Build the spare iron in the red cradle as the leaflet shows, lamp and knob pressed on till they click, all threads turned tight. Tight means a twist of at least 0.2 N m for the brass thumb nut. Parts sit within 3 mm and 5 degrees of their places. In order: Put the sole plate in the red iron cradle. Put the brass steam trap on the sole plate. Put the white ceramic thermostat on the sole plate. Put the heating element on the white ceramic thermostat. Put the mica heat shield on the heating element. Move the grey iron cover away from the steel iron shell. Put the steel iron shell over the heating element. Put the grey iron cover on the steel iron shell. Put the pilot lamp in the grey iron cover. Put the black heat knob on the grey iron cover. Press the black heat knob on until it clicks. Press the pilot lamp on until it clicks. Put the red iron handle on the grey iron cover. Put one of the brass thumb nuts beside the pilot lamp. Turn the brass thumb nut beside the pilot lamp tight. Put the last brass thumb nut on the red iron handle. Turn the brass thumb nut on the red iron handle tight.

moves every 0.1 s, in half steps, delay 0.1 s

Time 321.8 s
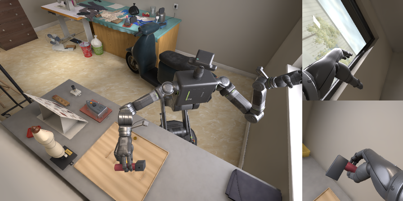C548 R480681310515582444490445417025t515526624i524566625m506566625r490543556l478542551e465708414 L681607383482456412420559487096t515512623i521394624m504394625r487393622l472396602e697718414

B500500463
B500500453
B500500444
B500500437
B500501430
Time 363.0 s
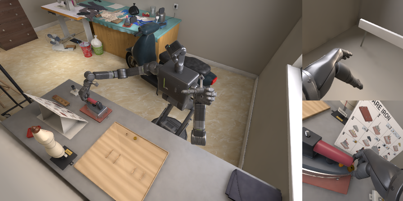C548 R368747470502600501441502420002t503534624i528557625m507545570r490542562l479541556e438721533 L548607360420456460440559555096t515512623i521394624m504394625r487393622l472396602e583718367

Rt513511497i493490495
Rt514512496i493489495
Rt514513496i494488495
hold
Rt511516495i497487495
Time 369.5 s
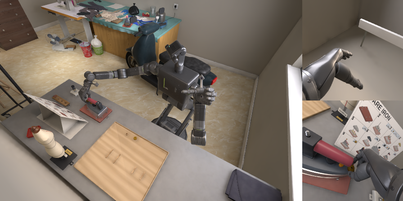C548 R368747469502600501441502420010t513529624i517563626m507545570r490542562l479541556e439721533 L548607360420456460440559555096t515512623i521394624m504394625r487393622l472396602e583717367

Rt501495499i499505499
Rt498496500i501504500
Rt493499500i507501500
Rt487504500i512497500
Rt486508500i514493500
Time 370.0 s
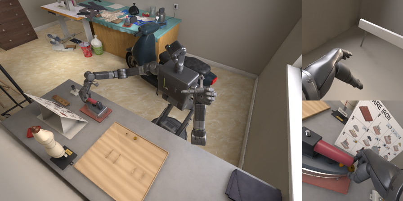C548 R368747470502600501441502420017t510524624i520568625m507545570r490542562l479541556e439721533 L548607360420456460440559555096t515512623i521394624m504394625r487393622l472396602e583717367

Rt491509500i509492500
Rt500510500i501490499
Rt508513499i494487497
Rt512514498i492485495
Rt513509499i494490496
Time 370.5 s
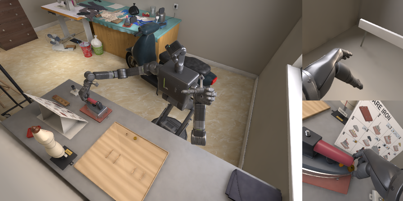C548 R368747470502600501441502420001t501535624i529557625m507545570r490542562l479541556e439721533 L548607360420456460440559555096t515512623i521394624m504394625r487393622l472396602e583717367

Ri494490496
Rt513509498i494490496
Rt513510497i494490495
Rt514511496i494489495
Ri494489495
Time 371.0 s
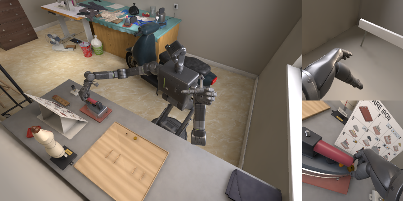C548 R368747469502600501441502420005t505532624i525560625m507545570r490542562l479541556e438721533 L548607360420456460440559555096t515512623i521394624m504394625r487393622l472396602e583717367

Rt513514495i494488495
Rt512515495
Ri498486495
Rt503499500i498502500
Rt501496500i499505500
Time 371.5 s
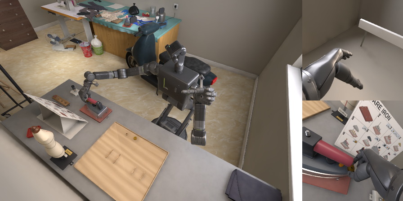C548 R368747469502600501441502420010t514529624i516563625m507545570r490542562l479541556e439721533 L548607360420456460440559555096t515512623i521394624m504394625r487393622l472396602e583717367

Rt500496500i500505500
Rt495497500i504503500
Rt489501500i510499500
Rt485506500i514494500
Rt487508500i512493500
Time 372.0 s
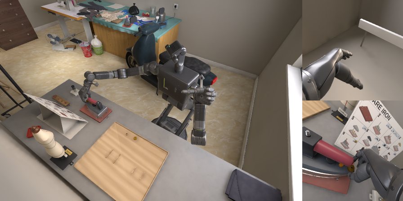C548 R368747470502600501441502420016t507525624i522567625m507545570r490542562l479541556e439721534 L548607360420456460440559555096t515512623i521394624m504394625r487393622l472396602e583717367

Rt496510499i504491499
Rt506512499i496488498
Rt512515498i492485496
Rt514509499i494489496
hold
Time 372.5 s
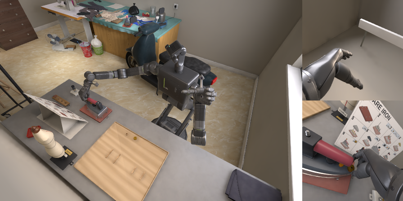C548 R368747470502600501441502420001t501535624i528557625m507545570r490542562l479541556e439721533 L548607360420456460440559555096t515512623i521394624m504394625r487393622l472396602e583717367

Rt513509498i495490495
R504498499t513509497i494490495
Rt513510497i493489495
Rt514511496i493489495
Rt514513496i494488495
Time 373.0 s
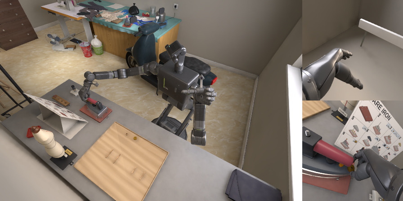C548 R368747469502600501441502420006t505531624i524560625m507545570r490542562l479541556e439721533 L548607360420456460440559555096t515512623i521394624m504394625r487393622l472396602e583717367

Ri495488495
Rt511516495
Rt505500500i497502500
Rt503497499i499504500
Rt501495499i499505500
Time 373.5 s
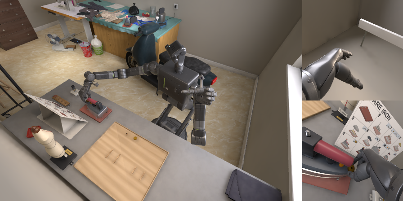C548 R368747469502600501441502420011t514528624i515564625m507545570r490542562l479541556e439721533 L548607360420456460440559555096t515512623i521394624m504394625r487393622l472396602e583717367

Rt498497500i503503500
Rt491500500i508500500
Rt486504500i513496500
Rt485508500i513493500
Rt492509500i508492500
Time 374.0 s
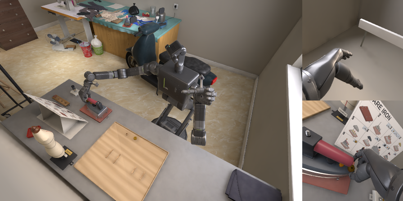C548 R368747469502600501441502420013t504526624i525565625m507545570r490542562l479541556e439721533 L548607360420456460440559555096t515512623i521394624m504394625r487393622l472396602e583717367

Rt502511499i500490498
Rt510514498i493486496
Rt512514498i492486495
Rt513509499i494490496
Rt513509499
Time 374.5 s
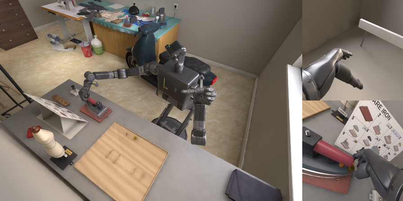C548 R368747469502600501441502420001t501535624i528557625m507545570r490542562l479541556e439721533 L548607360420456460440559555096t515512623i521394624m504394625r487393622l472396602e583717367

Rt513509498i494490496
Rt514510497
Rt514511496i493489495
Rt514513496i494489495
Rt514514496i495488495
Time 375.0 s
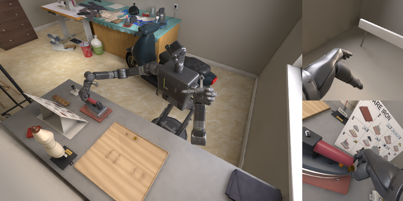C548 R368747469502600501441502420007t506530624i522561625m507545570r490542562l479541556e439721533 L548607360420456460440559555096t515512623i521394624m504394625r487393622l472396602e583717367

Rt512516495i497487495
hold
Rt503498499i498503500
Rt501495499i499505500
Rt499496500i500505500
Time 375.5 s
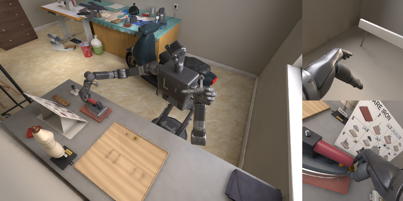C548 R368747469502600501441502420012t514528624i516564625m507545570r490542562l479541556e439721533 L548607360420456460440559555096t515512623i521394624m504394625r487393622l472396602e583717367

Rt494498500i506502500
Rt488502500i511498500
Rt485507500i514494500
Rt489508500i510492500
Rt498510500i503491499
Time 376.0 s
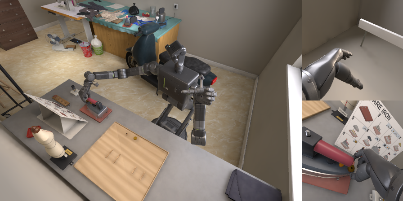C548 R368747469502600501441502420011t501528624i528564625m507545570r490542562l479541556e439721533 L548607360420456460440559555096t515512623i521394624m504394625r487393622l472396602e583717367

Rt507513499i495487497
Rt512515498i492485495
Rt513509499i494490496
Ri494490496
Rt513509498
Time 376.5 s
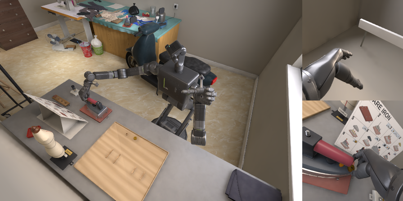C548 R368747470502600501441502420002t502534624i528557625m507545570r490542562l479541556e439721533 L548607360420456460440559555096t515512623i521394624m504394625r487393622l472396602e583717367

Rt513510497i494490495
Rt514511496i494490495
Rt514512496i494489495
Rt513514495i494488495
Rt512515495
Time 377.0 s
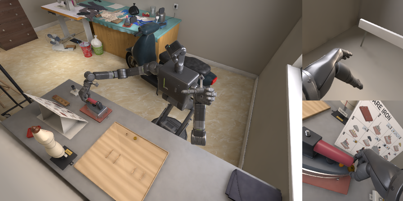C548 R368747469502600501441502420008t508530624i521561625m507545570r490542562l479541556e439721533 L548607360420456460440559555096t515512623i521394624m504394625r487393622l472396602e583717367

hold
Rt504500500i498502500
Rt502497500i499505500
Rt501496500i499505500
Rt496497500i503503500
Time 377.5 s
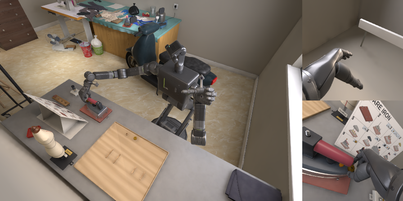C548 R368747469502600501441502420013t514527624i516566625m507545570r490542562l479541556e439721533 L548607360420456460440559555096t515512623i521394624m504394625r487393622l472396602e583717367

Rt490500500i509500500
Rt486505500i514495500
Rt487508500i513493500
Rt494509499i506491499
Rt504512499i498489498
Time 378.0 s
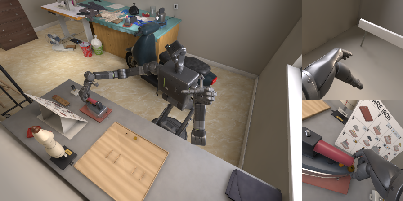C548 R368747469502600501441502420009t499530624i531563625m507545570r490542562l479541556e439721533 L548607360420456460440559555096t515512623i521394624m504394625r487393622l472396602e583717367

Rt510514498i492485496
Rt514510499
Ri494490496
hold
Rt513510497i494490495
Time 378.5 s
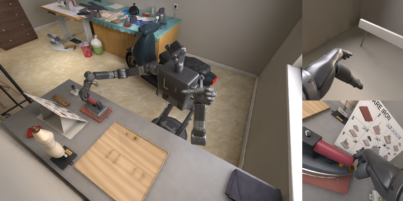C548 R368747469502600501441502420002t503534624i527557625m507545570r490542562l479541556e439721533 L548607360420456460440559555096t515512623i521394624m504394625r487393622l472396602e583717367

Rt513511497i493490495
Rt514512496
Rt514513496i494489495
Rt513515495
Ri497487495
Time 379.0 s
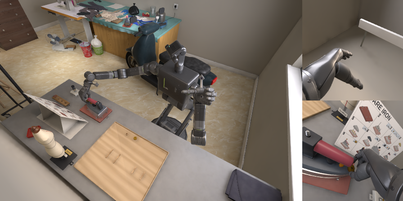C548 R368747469502600501441502420009t509529624i520562625m507545570r490542562l479541556e439721533 L548607360420456460440559555096t515512623i521394624m504394625r487393622l472396602e583718367

Rt505500499i497501500
Rt503497499i498503500
Rt502496500i499505500
Rt498497500i501504500
Rt493499500i507501500
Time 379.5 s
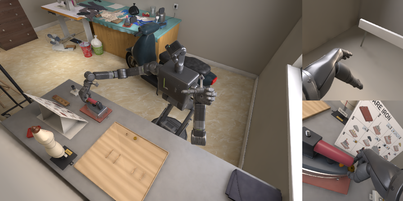C548 R368747469502600501441502420015t515526624i516567625m507545570r490542562l479541556e439721533 L548607360420456460440559555096t515512623i521394624m504394625r487393622l472396602e583717367

Rt487503500i512497500
Rt486507500i514493500
Rt491508500i509492500
Rt500511500i501490499
Rt508514499i494487497
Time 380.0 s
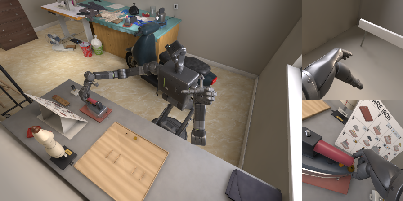C548 R368747469502600501441502420006t499531624i531561625m507545570r490542562l479541556e439721533 L548607360420456460440559555096t515512623i521394624m504394625r487393622l472396602e583717367

Rt512515498i492485495
Rt513509499i494490496
Ri494490496
Rt513509498
Rt513510497i493490495
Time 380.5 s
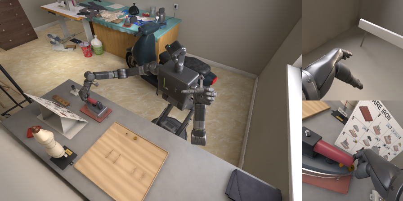C548 R368747469502600501441502420003t503533625i527558625m507545570r490542562l479541556e439721533 L548607360420456460440559555096t515512623i521394624m504394625r487393622l472396602e583718367

Rt514511496
Rt514513495i494489494
Rt513514495i495488495
Rt512515495i496487495
hold
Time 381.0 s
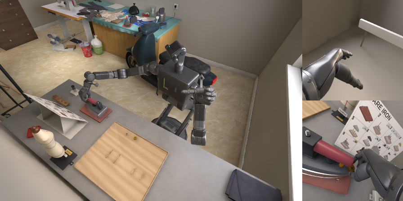C548 R368748469502600501441502420009t510529624i519562625m507545570r490542562l479541556e439721533 L548607360420456460440559555096t515512623i521394624m504394625r487393622l472396602e583717367

Rt503499500i497502500
Rt502496500i499505500
Rt500496500i500505500
Rt495498500i505503500
Rt489501500i510499500
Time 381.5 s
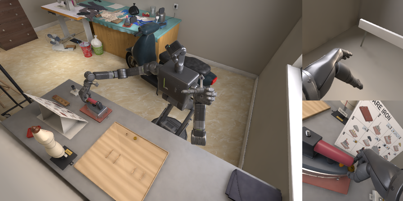C548 R368747469502600501441502420016t514525624i516567625m507545570r490542562l479541556e439721533 L548607360420456460440559555096t515512623i521394624m504394625r487393622l472396602e583717367

Rt485506500i513495500
Rt488508500i512493500
Rt496510499i505491499
Rt506512499i497488498
Rt512514498i492485496
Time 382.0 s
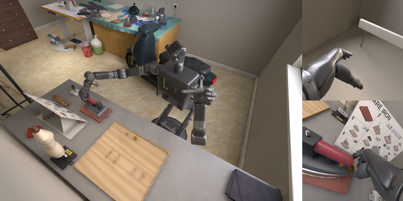C548 R368747469502600501441502420004t499533624i531559625m507545570r490542562l479541556e439721533 L548607360420456460440559555096t515512623i521394624m504394625r487393622l472396602e583717367

Rt513509499i493489496
Rt513509499i494490496
Rt512509498
Rt513510497i494490495
Rt514511497i494490495
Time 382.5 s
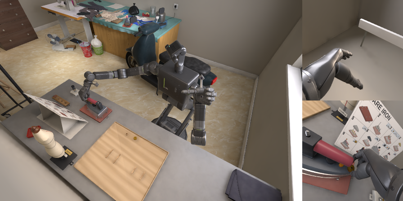C548 R368747469502600501441502420003t503533624i527558625m507545570r490542562l479541556e439721533 L548607360420456460440559555096t515512623i521394624m504394625r487393622l472396602e583718367

Rt514512496i493489495
Ri494488495
Rt513515495
Ri497487495
Rt505500500i497502500
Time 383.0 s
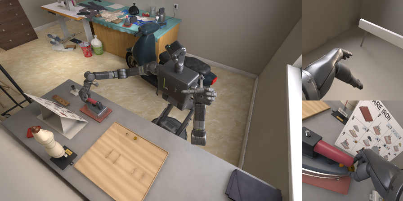C548 R368747469502600501441502420010t511529624i518562625m507545570r490542562l479541556e439721533 L548607360420456460440559555096t515512623i521394624m504394625r487393622l472396602e583717367

Rt502497500i498504500
Rt501496499i500505500
Rt497497499i503503499
Rt491500500i508501500
Rt486504500i513496500
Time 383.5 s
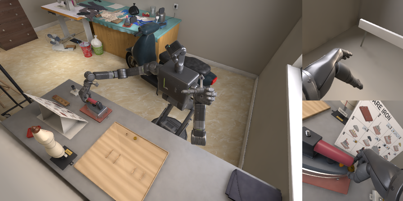C548 R368747469502600501441502420016t513525624i517567625m507545570r490542562l479541556e439721533 L548607360420456460440559555096t515512623i521394624m504394625r487393622l472396602e583717367

Rt486507500i513493500
Rt493509500i508492500
Rt502511499i499490498
Rt510514498i494486496
Rt512514498i492485495
